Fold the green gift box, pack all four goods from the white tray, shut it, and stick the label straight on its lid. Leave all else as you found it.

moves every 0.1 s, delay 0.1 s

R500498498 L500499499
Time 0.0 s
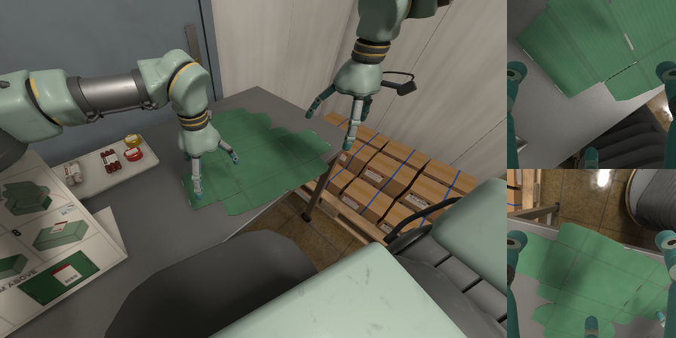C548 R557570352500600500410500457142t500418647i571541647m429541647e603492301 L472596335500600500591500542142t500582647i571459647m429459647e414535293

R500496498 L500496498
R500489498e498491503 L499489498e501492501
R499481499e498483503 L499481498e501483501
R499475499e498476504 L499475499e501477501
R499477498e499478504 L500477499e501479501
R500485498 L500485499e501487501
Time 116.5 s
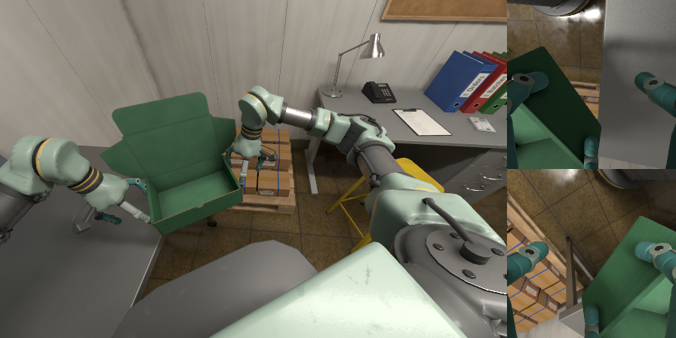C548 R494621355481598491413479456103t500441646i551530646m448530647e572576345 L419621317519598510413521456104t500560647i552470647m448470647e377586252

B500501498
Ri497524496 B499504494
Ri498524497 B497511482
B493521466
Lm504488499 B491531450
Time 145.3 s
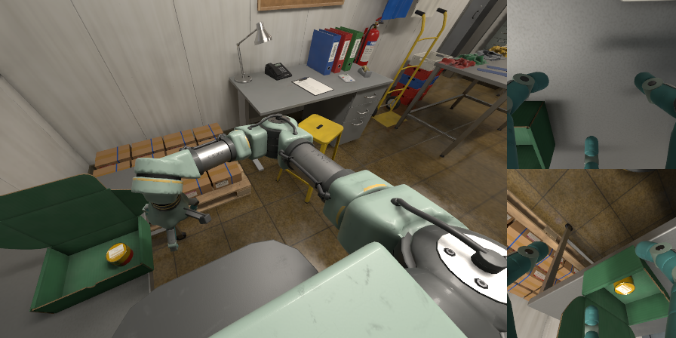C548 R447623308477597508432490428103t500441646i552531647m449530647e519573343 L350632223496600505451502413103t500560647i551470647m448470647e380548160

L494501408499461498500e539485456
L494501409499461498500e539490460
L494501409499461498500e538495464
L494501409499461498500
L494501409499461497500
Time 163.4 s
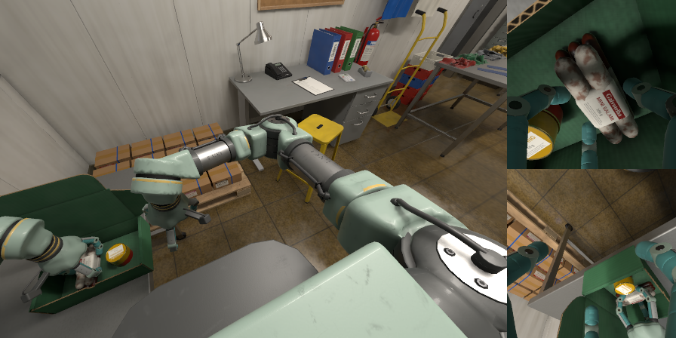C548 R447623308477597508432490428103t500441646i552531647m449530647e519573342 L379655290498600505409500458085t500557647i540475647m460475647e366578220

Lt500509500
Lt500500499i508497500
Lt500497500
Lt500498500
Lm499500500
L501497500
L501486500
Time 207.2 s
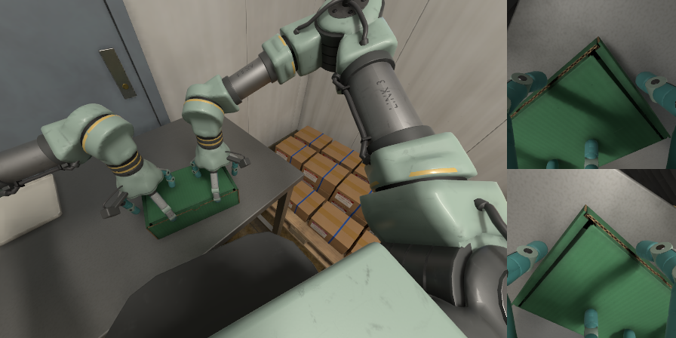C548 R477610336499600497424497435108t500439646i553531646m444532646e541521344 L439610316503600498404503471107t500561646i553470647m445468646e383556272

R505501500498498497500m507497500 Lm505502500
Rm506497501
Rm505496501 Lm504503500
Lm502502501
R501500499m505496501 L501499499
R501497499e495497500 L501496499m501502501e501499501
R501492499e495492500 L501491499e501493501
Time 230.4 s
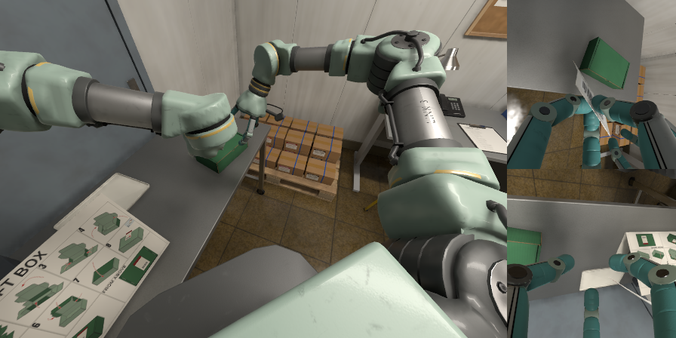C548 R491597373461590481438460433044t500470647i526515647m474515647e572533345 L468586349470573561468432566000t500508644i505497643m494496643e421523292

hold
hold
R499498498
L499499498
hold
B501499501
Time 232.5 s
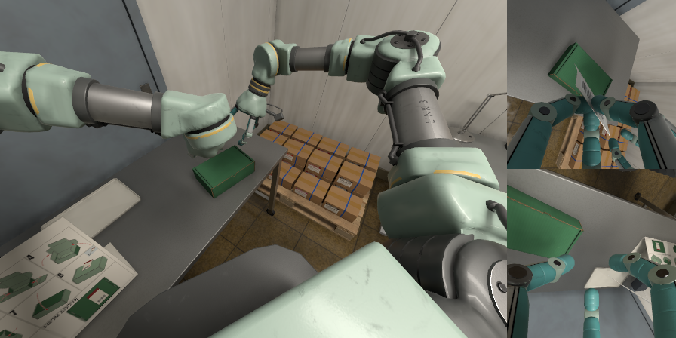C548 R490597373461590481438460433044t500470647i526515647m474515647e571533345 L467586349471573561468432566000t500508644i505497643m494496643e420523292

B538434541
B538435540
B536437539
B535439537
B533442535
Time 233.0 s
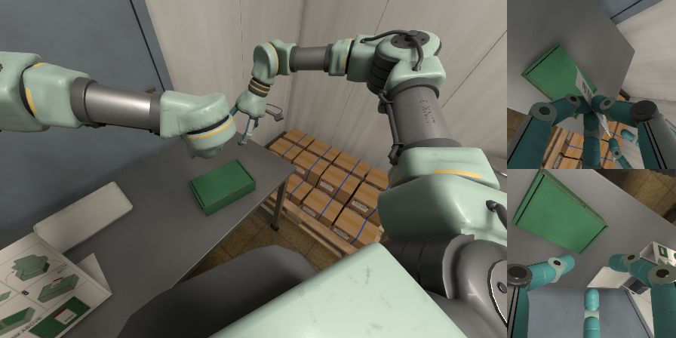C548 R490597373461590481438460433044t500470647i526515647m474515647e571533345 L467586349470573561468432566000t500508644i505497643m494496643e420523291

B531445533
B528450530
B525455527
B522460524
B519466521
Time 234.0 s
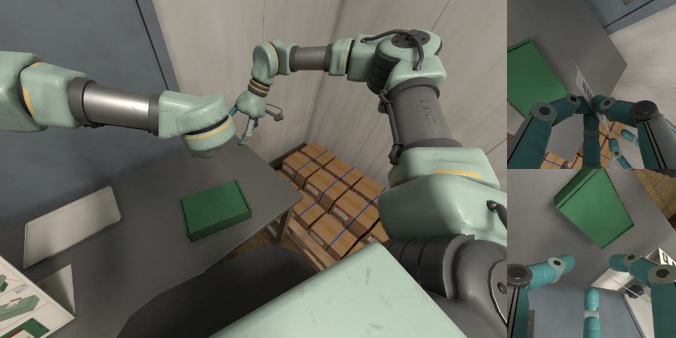C548 R490597372461590481438459433044t500470647i526515647m474515647e571533344 L467586348470573561468432566000t500508644i505497643m494496643e420522290

hold
hold
hold
hold
hold
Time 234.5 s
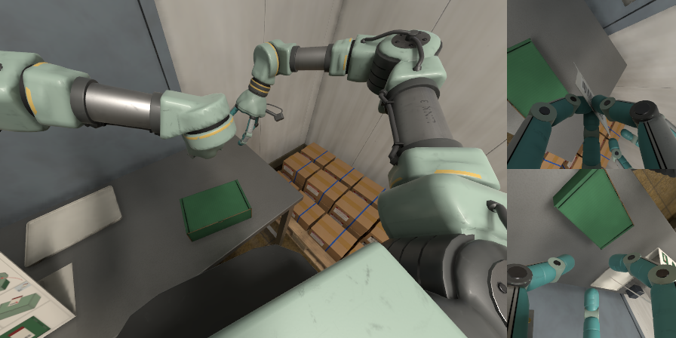C548 R491597373461590481438460433044t500470647i526515647m474515647e572533345 L468586349471573561468432566000t500508644i505497643m494496643e421523292

hold
hold
hold
R499499497 L499499497
R499502498e496505501 L499502498e500506501
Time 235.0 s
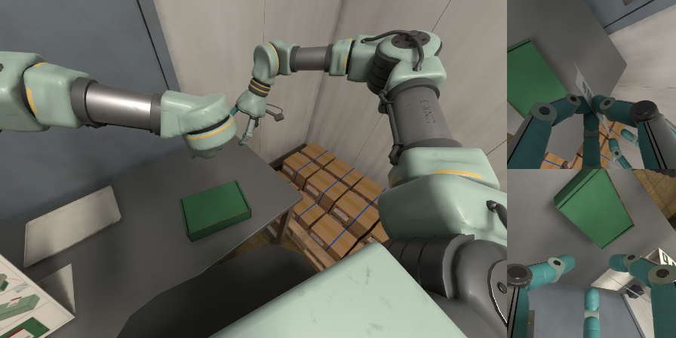C548 R490597373461590481438460433044t500470647i526515647m474515647e572533345 L467586349471573561468432566000t500508644i505497643m494496643e421523292

R500507498e496510501 L500507499e500511501
R500514499e496517501 L500514499e500518501
R500520498e497524501 L500521499e500525501
R500526498e497530502 L500527498e499530501
R499532498e497534502 L499533498e499534502
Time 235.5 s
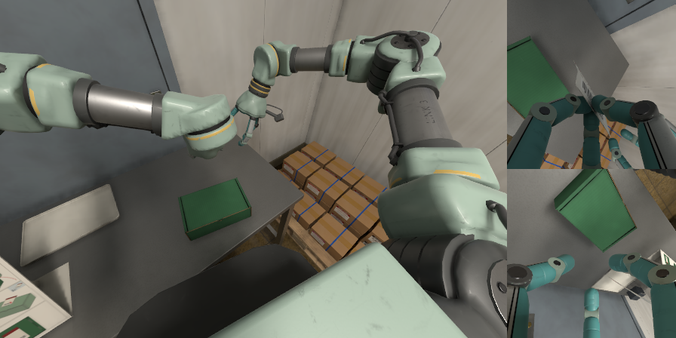C548 R490597373461590481438460433044t500470647i526515647m474515647e572534345 L468586349470573561468432566000t500508644i505497643m494496643e421523292

R499532498e496533502 L499532498e499534502
R499530498e496531502 L499530498e499532501
R500528498e496530501 L500527498e500531501
R500527498e497530501 L500527498e500531501
R500526498e497530501 L500526498e499531501
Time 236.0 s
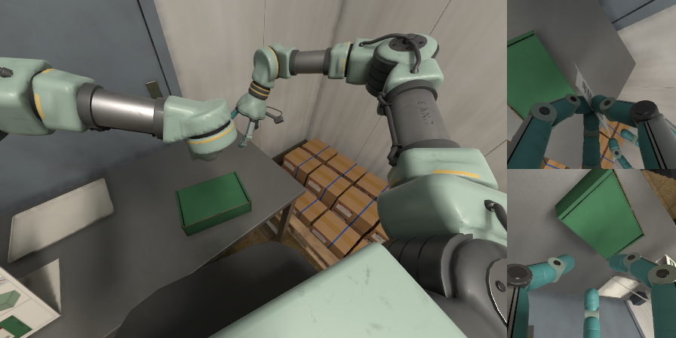C548 R490599373461590481438460433044t500470647i526515647m474515647e572534345 L468588349471573561468432566000t500508644i505497643m494496643e421524292

R500525498e497529501 L499525499e499530500
R500526498e496530501 L499526499e499530500
R499527498e496531501 L499527498e499531500
R499528498e496531501 L499528498e499532500
R499529498e496532501 L499529498e499533501
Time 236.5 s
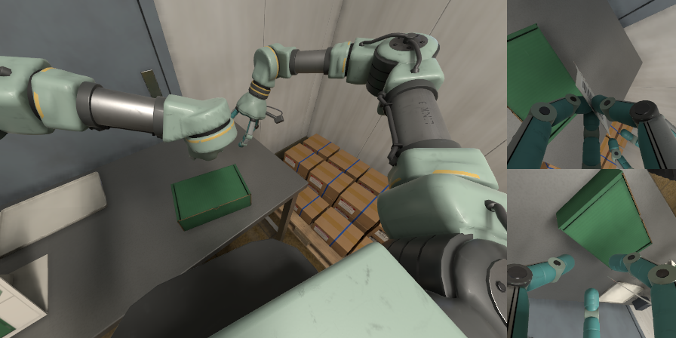C548 R490599373461590481438460433044t500470647i526515647m474515647e572534345 L468587349471573561468432566000t500508644i505497643m494496643e421524292

R500528498e497532501 L500529499e500532501
R500527498e497531501 L500528499e500532501
R500527499e497531501 L500528498e500532501
R500527498e497530501 L500527498e499531500
R499528498e496531501 L499528498e499532500
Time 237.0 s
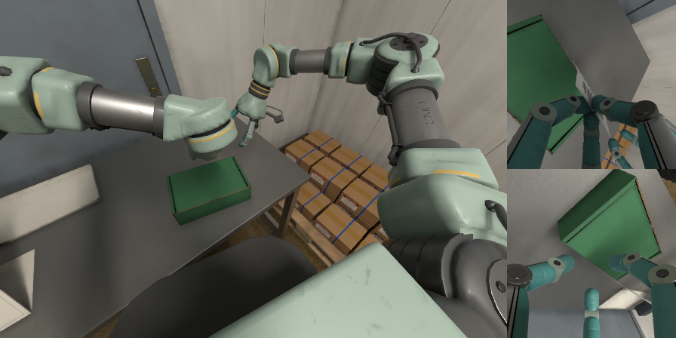C548 R491598373461590481438460433044t500470647i526515647m474515647e572534345 L468587349470573561468432566000t500508644i505497643m494496643e421524292

R499527498e497531501 L499527499e499531500
R499523499e497529501 L499523499e499529500
R500517499e497524501 L499517499e499523499
R500510499 L500510498e498515499
hold
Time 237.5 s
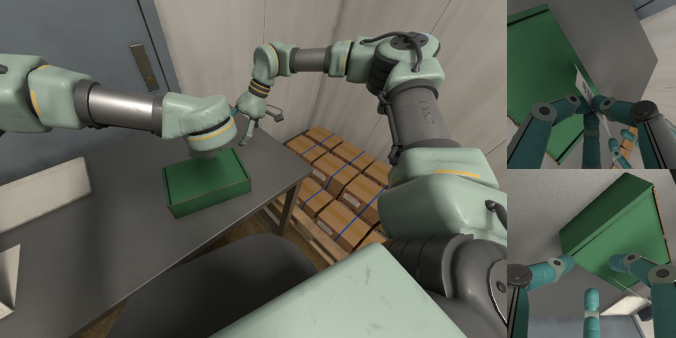C548 R490597373461590481438460433044t500470647i526515647m474515647e572534345 L467586349470573561468432566000t500508644i505497643m494496643e421523292

hold
hold
hold
R499500498500499500500 L499502499
R496500498502493498500 L500511500501501499500
R492500497505486497500 L500521500502502497500e495516504
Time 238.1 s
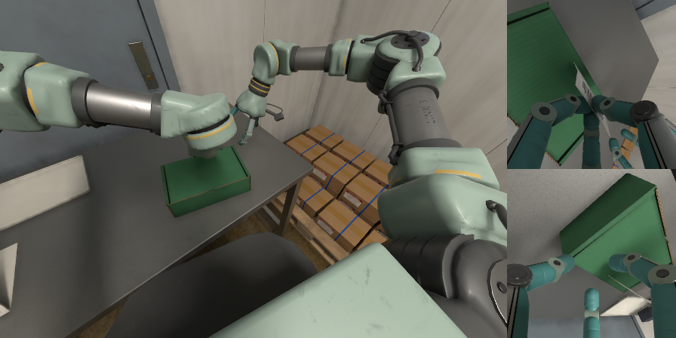C548 R490597373462590481439460432044t500470647i526515647m474515647e571533345 L467586349471573562468432566000t500508644i505497643m494496643e421523292

R489501497507480496500 L500527500e496515504
R487501497508477495500 L499527498e498513504
R487501497509476495500 L502523493502501499500e502509504
R488500497509475495500 L505520488e507504504
R488500496509475495500 L506519484502500500500e511500504
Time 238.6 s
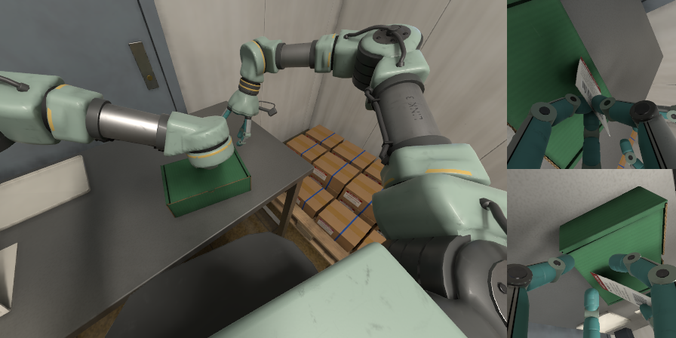C548 R486598372473594481460471413044t500470647i526515647m474515647e562531346 L468596348474572564468431565000t500508644i505497643m494496643e421527294

R488501497508476495500 L507519484502500501500
R488501497508476495500 L506520486502500501500
R488501497508476495500 L504521487502500501500e512506506
R487501497509476495500 L503521490502500501500e515504506
R487500496509476495500 L503519491502500501500e513503505
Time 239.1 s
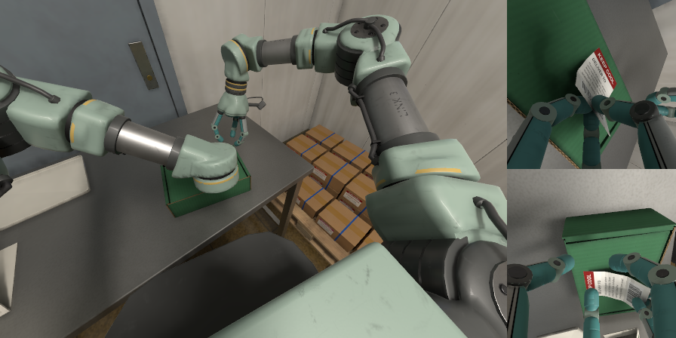C548 R482598372485598485490483402044t500470647i526515647m474515647e551528346 L471605343473571566468429563000t500508644i505497643m494496643e427527296

R488500496509476495500 L502513493
R488500496508476495500
R488500497508476495500 L500502497
R488500497508476495500 L500500498
R488501496509476495500
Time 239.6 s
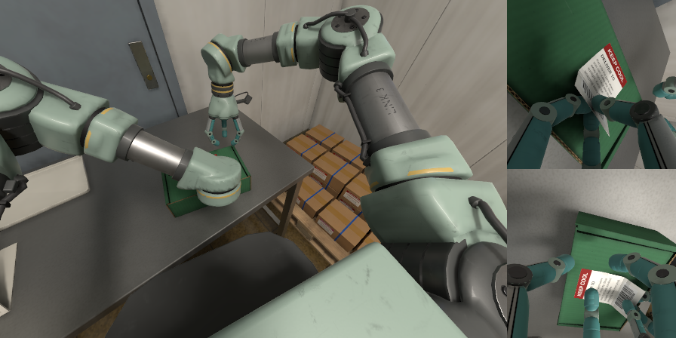C548 R478599372495600493521494403044t500470647i526515647m474515647e543525345 L471608342473570566469428562000t500508644i505497643m494496643e429528297

R488501496508477496500
R492500496506483497500
R495499497
hold
hold
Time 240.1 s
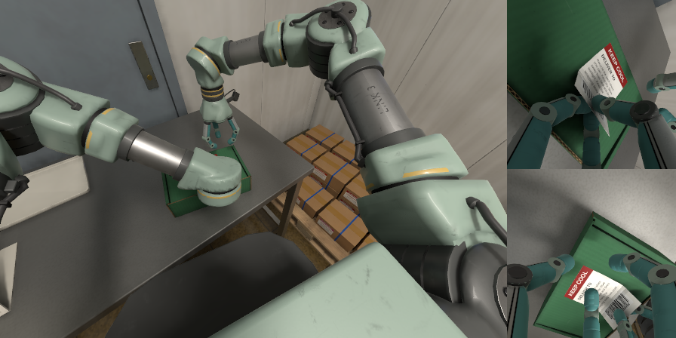C548 R475599371500600500542500409044t500470647i526515647m474515647e538524344 L471608342473570566469428562000t500508644i505497643m494496643e430528297

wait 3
R499499498
hold
hold
R489504486
R479509473
R471513462
R469515460
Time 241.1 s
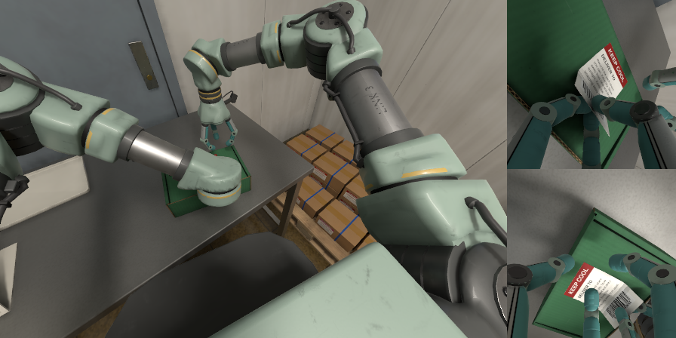C548 R471601367500600500542500409044t500470647i526515647m474515647e535524344 L471608342473570566469428562000t500508644i505497643m494496643e429528297

R477519468
R486523479
R494524490
R498521495
R500513498
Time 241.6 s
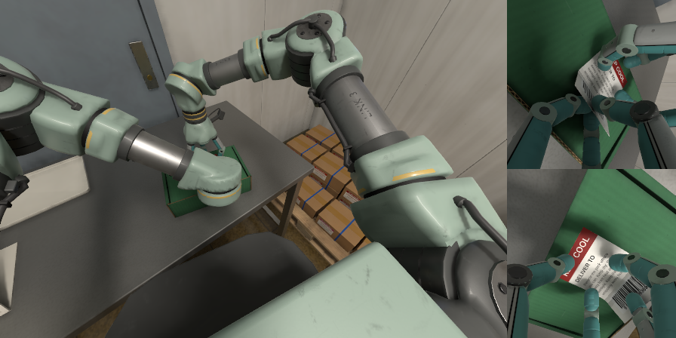C548 R464609357500600500542500409044t500470647i526515647m474515647e530529344 L471608342473570566469428562000t500508644i505497643m494496643e430528297

hold
Rt500499500
R500508499
Rm498499501
hold
Rt500499501i499499501 Lt500494497i493505495m507504496
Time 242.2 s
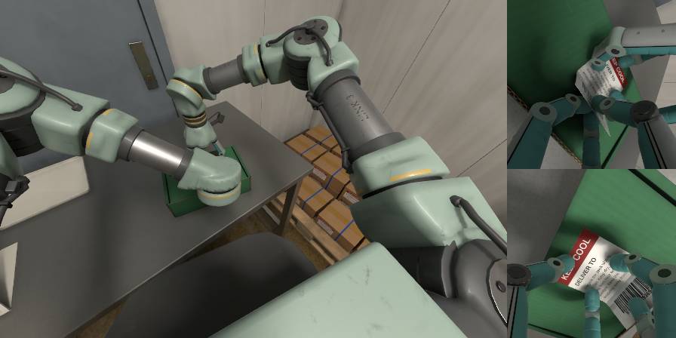C548 R464610358500600500542500409044t500470646i527516646m475516646e529529345 L471608342473570566469428562000t500508645i505497644m494496643e429528297

Lt500499500i499500500m501500500
Lt500501500i501499500m499499500
Rm497499501 Lt500503500i502499500m498499500
Rt500498501 Lt500504499i503499499m497499499
Ri499498501 Lt500509500i510495500m492496500
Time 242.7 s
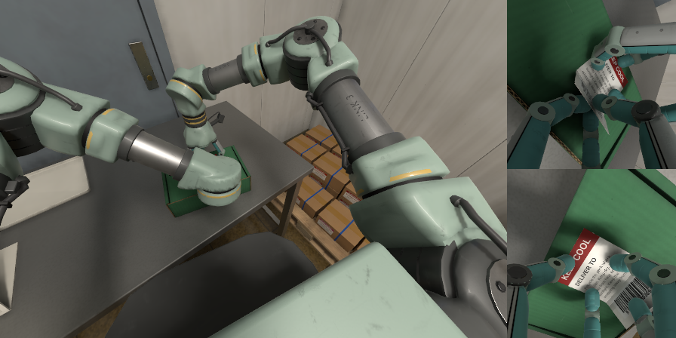C548 R464610358500600500542500409044t500471646i526516646m475516646e529529345 L471608343473570566469428562004t500512645i507495644m491494644e429528297

Rm497498501 Lt500517501i521489501m481490502
Lt500522502i531484501m472485502
Lt500517501i533485501m477488501
Li530488500m491495500
Rt500497502i502499501 Lt500504500i525492500m500500501
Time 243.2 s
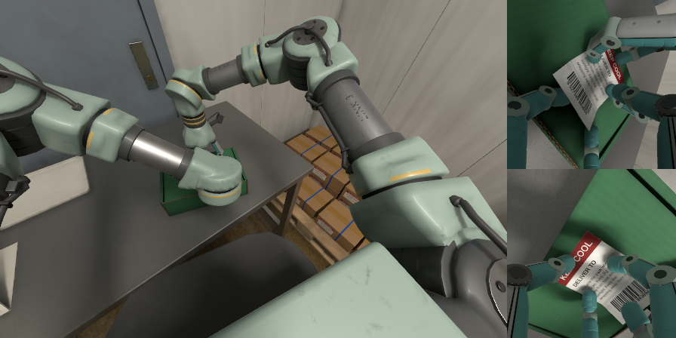C548 R463610357499600500542500409043t500471646i523515647m470514647e529529345 L472608343473569567469428562060t500536646i530479644m464480646e429528297

Rt500496502i503499501m502501500 Li522494500m503502501
Ri504499501m503501500 L498500498500500500500i514495501
Rm504501500 Li506496502
Rt500495502i504500501 Li502497502m501500500
Ri505500501m503501500 Li500498503
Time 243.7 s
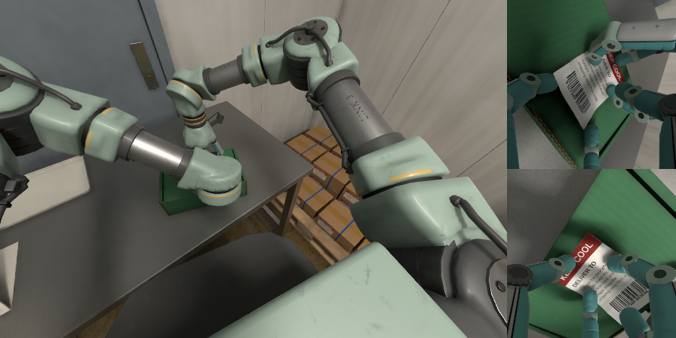C548 R463610358499600501542501409042t500471646i524514647m473514647e529529345 L471608343473569567469428562068t500538646i545479645m467481647e429528298

Li497499503
Rt500494502i505501501m502501500 L499501501i495499503
Ri505501501 L501501498500500500500i494499502
Ri505501501 L503500494499500500500i493499501
Rt500493502i505501501 L506499488498500501500i492499501
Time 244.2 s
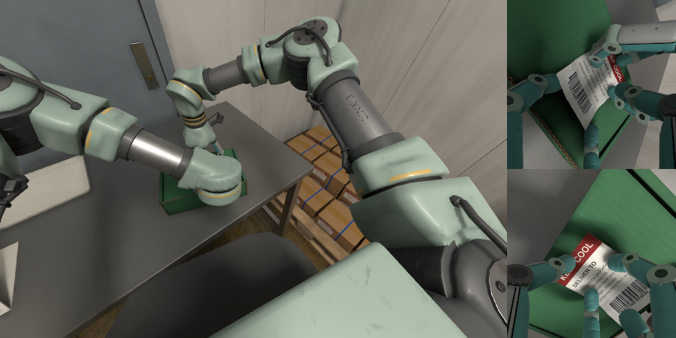C548 R463610358499600501542501409042t500472646i525514647m474515647e529529345 L471608342472570566469428563064t500538646i540482648m467481647e430528298

L508498485497500501500i492498500
Ri505502501 L508495483494500500500i493497500
Rt500492502 L508491483491500498500i496498499
L507486485486500496500i499501499
Rt500492502 L506483486483500493500
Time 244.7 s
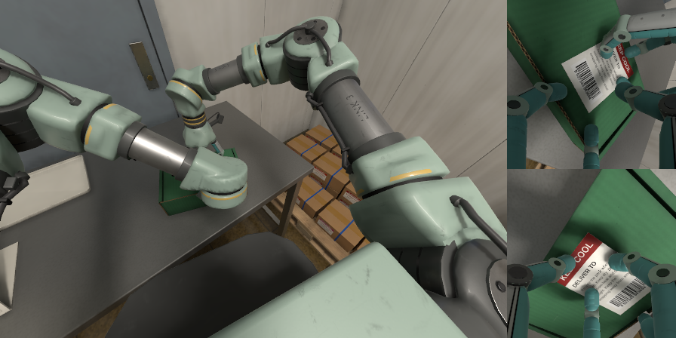C548 R463610358499600501542501409043t500471646i527514646m475515647e529529345 L474606336473575560469434569059t500538646i531480647m467481647e430526297

Rt500491502m500501500 L494480486482498491500
L474479483484495488500
L453479480486492486500
Ri504503501m500501500 L440480478487491484500
L435481477487490484500
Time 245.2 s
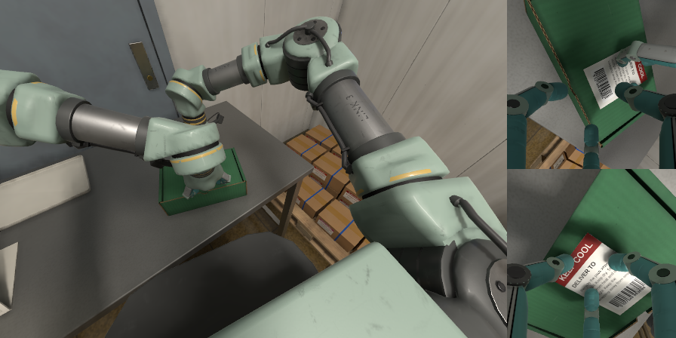C548 R463610357499600501542501409044t500470646i527514646m474515646e529529345 L464599328483590541455456578059t500538646i532481647m467481647e410525288

L434481477488490484500
Ri503503502 L434480477488489485500e433505442
L435480477488489485500
Rm499500500 L435480478488489485500
Ri502503502 L435480478488490485500
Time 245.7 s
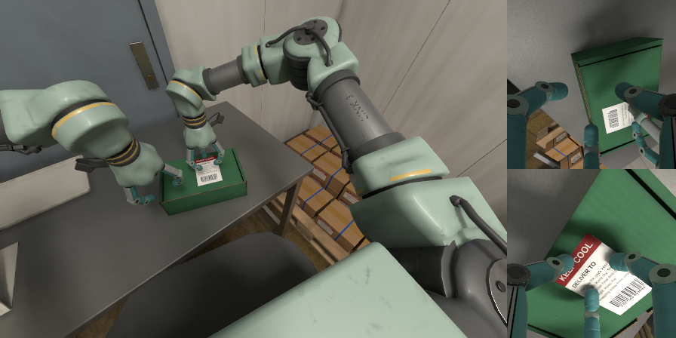C548 R463610358500600501542501409044t500470646i527515646m474515646e530529345 L439592319499597524437480575059t500538646i532481647m467481647e383528265

L446483481490492487500
Rt500492503 L466489488493495492500
L485495494
Ri502504502
hold
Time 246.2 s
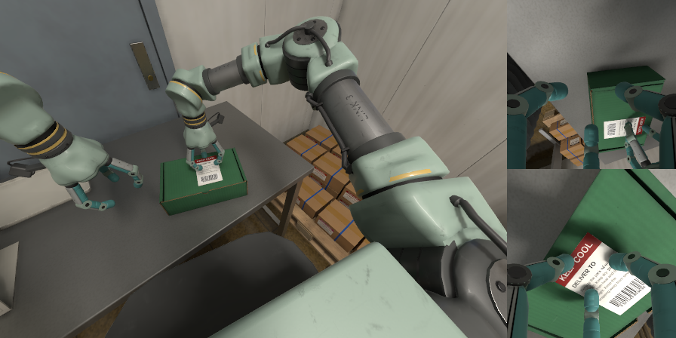C548 R463610358500600501542501409045t500470647i527515647m474515646e530529345 L425588314509598515430495572059t500538646i532481647m467481647e374530252

Ri501504501
Rt500492502 L501499500
hold
L502499501
Rt500493502 L502499502
hold
L501500501
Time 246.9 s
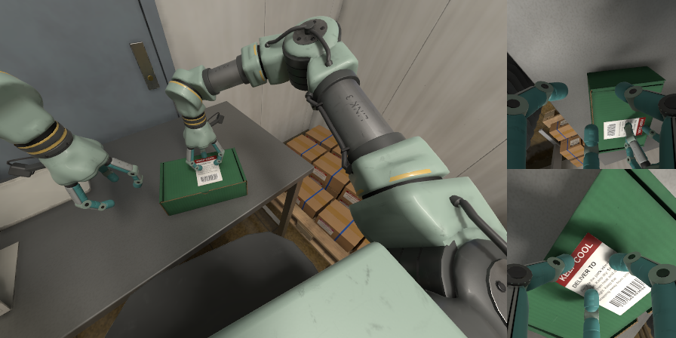C548 R463610358500600501542501409044t500470647i527515647m474515646e530529345 L425588314508598515430495572059t500538646i532481647m467481647e374529253

hold
Ri500504501
hold
R503506500499502500500
R501500497499507500500
R499493494499511500500
R499487493499511500500t500494501
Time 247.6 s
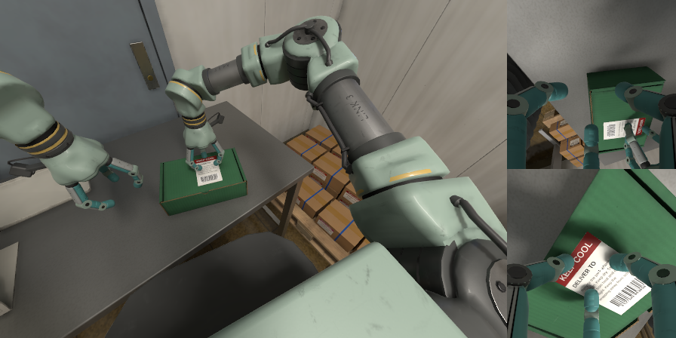C548 R463610357500600501537501407047t500468647i527517647m474515646e530529345 L425588314508599515430495572059t500538646i532481647m467481647e374530252

R500483492i500501500
R505485482t500503499i500497499
R509491473t500505499
R510501474t500505499
R507509483
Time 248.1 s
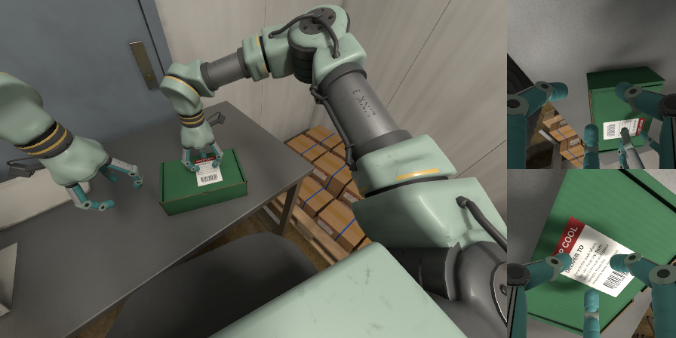C548 R465606350500600501532501405046t500468647i526516647m474515646e532525344 L426588313508598515430495572059t500538646i532481647m467481647e374529252

R504515492 L501499500
R502518497
R501514499
hold
R501499498499500499500
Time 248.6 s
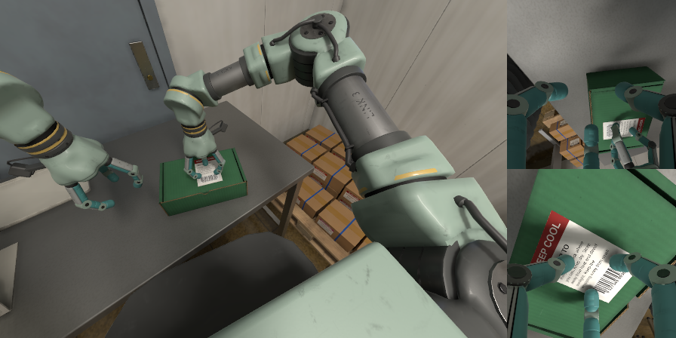C548 R465611348499600501531501405044t500470646i526516646m474515646e532527345 L426588314508599515430495572059t500538646i532481647m467481647e374529252

R501492498
R502486498e498491497
R502482496
R505485487
R508492478
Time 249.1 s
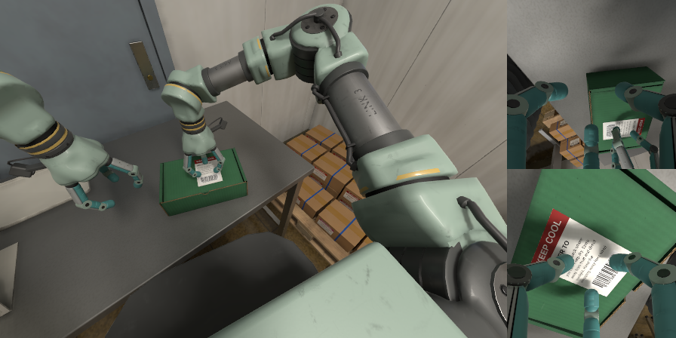C548 R466607347501600500531500405045t500470647i527515646m474515646e532524343 L426588313508599515430495572059t500538646i532481647m467481647e374529252

R508502478
R506510485
R503515493
R502517497
R501513498
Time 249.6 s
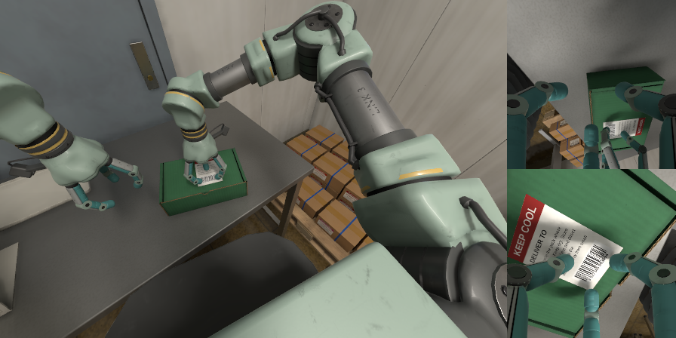C548 R467610342501600500531500405045t500470647i527515646m474515646e533525344 L426588314508599515430495572059t500538646i532481647m467481647e374530252

hold
R502498498
R502490498
R501479499
R504468500499501501500
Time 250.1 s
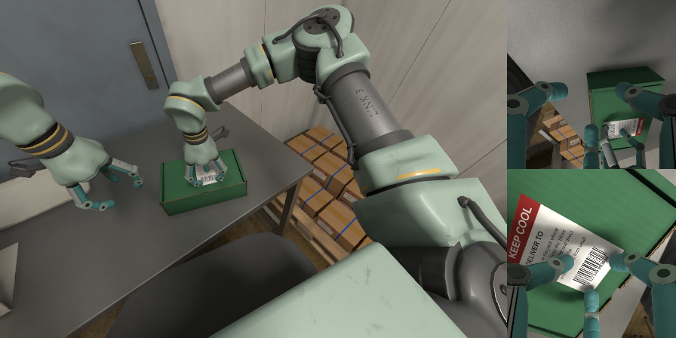C548 R468609342501600500531500405045t500470647i527515646m474515646e533525344 L426588314508599515430495572059t500538646i532481647m467481647e374530252

R520464502500505503500
R540466504499510505500
R555469506499513507500
R563471508499515509500
R564472508499515509500
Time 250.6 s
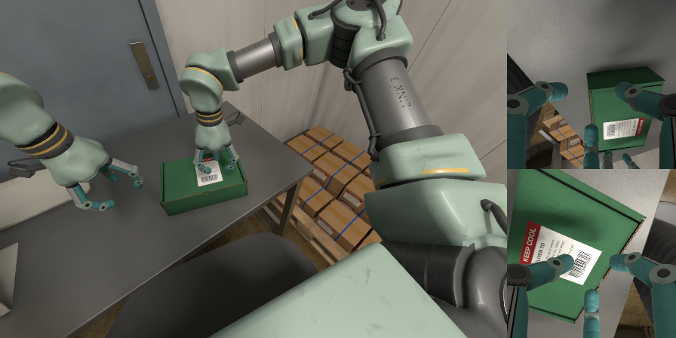C548 R481597344494600500520501402045t500470647i527515646m474515646e553518343 L426588313508598515430495572059t500538646i532481647m467481647e374530252

R564473508499516509500e581497486
R563473507499516508500
R560474506499515507500
R544480504499511505500
hold
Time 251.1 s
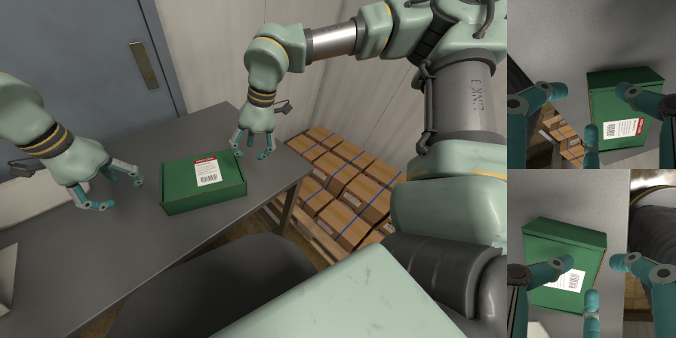C548 R504586347482598501499501400045t500470647i527515646m474515646e584518336 L425588314508599515430495572059t500538646i532481647m467481647e374530252

hold
R502498500500500500500
R500499499
hold
hold
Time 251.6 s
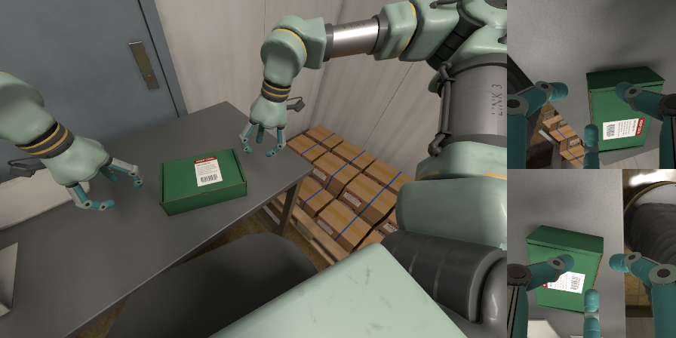C548 R507586348481598501497500400045t500470647i527515646m474515646e587518335 L425588314508599515430495572059t500538646i532481647m467481647e374530252

hold
hold
hold
hold
hold
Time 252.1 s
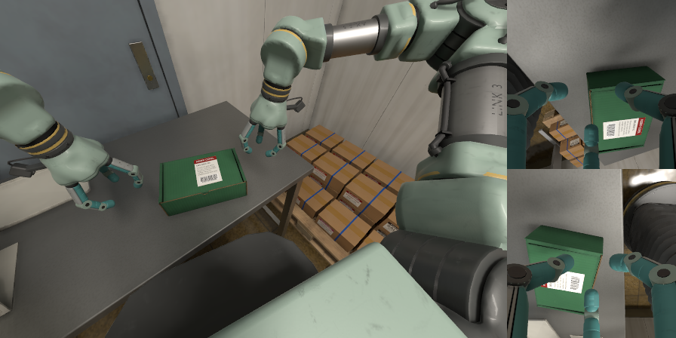C548 R507586348481598501498501400045t500470647i527515646m474515646e587519335 L425588314508599515430495572059t500538646i532481647m467481647e374530252

hold
hold
hold
hold
hold
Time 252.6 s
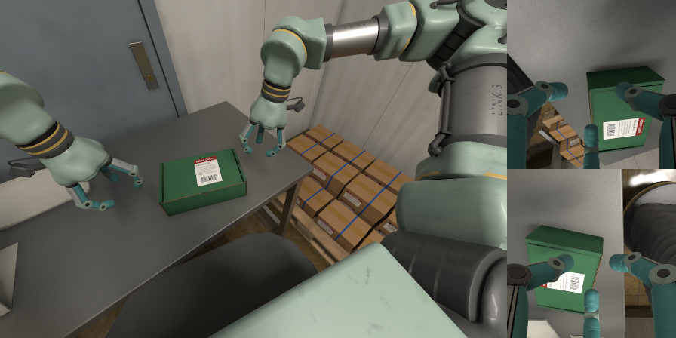C548 R506586347481598501498501400045t500470647i527515646m474515646e587519335 L425588314508599515430495572059t500538646i532481647m467481647e374530252

done
